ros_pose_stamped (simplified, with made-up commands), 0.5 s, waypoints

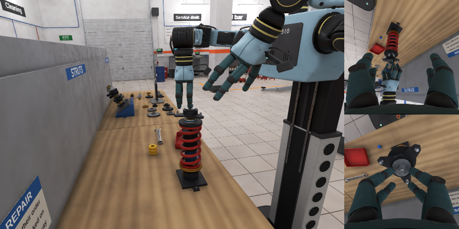R 505 29 1081, 0 0 -100, 34 94 0, 28, tips 19 -22 131, 19 22 131, -19 22 131, -19 -22 131. L 448 235 1171, 26 -46 -85, 86 50 0, 112, tips 19 66 131, 19 -66 131, -19 -66 131, -19 66 131. Base. Camera 696 687 1264, -20 -93 -31, -97 22 -3
right_pose: {position: {x: 0.5045, y: 0.0292, z: 1.0807}, orientation: {x: -0.173, y: -0.985, z: 0.000, w: 0.001}}
right_gripper: {position: 0.0283}
right_thumb: {thumb_x: 0.0189, thumb_y: -0.0222, thumb_z: 0.1306}
right_index: {index_x: 0.0186, index_y: 0.0223, index_z: 0.1310}
right_middle: {middle_x: -0.0186, middle_y: 0.0216, middle_z: 0.1312}
right_ring: {ring_x: -0.0186, ring_y: -0.0216, ring_z: 0.1311}
left_pose: {position: {x: 0.4484, y: 0.2347, z: 1.1710}, orientation: {x: 0.479, y: 0.833, z: -0.138, w: 0.238}}
left_gripper: {position: 0.1117}
left_thumb: {thumb_x: 0.0186, thumb_y: 0.0661, thumb_z: 0.1310}
left_index: {index_x: 0.0186, index_y: -0.0661, index_z: 0.1310}
left_middle: {middle_x: -0.0186, middle_y: -0.0661, middle_z: 0.1310}
left_ring: {ring_x: -0.0186, ring_y: 0.0661, ring_z: 0.1310}
base: {forward: 0.0000, left: 0.0000, turn_left: 0.000}

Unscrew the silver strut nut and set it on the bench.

right_pose: {position: {x: 0.4865, y: 0.0170, z: 1.0809}, orientation: {x: -0.723, y: -0.691, z: 0.001, w: 0.000}}
right_gripper: {position: 0.0290}
right_thumb: {thumb_x: 0.0189, thumb_y: -0.0228, thumb_z: 0.1305}
right_index: {index_x: 0.0186, index_y: 0.0222, index_z: 0.1303}
right_middle: {middle_x: -0.0186, middle_y: 0.0214, middle_z: 0.1311}
right_ring: {ring_x: -0.0186, ring_y: -0.0209, ring_z: 0.1307}
left_pose: {position: {x: 0.4482, y: 0.2349, z: 1.1709}, orientation: {x: 0.479, y: 0.833, z: -0.138, w: 0.238}}
base: {forward: -0.0001, left: -0.0003, turn_left: 0.000}
